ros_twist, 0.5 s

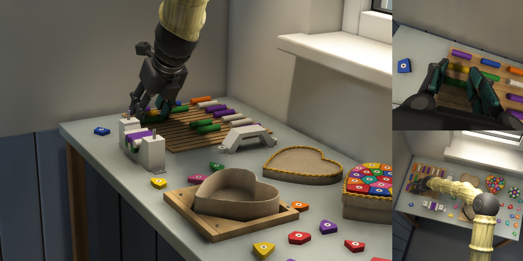R 865 16 836, 22 53 -82, 93 -38 1, 50. Camera -123 -899 1295, 73 58 -35, 63 -78 1

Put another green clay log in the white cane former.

twist: {linear: {x: -0.004, y: -0.003, z: 0.031}, angular: {x: 0.00, y: 0.00, z: 0.00}}
gripper: {position: 0.047}
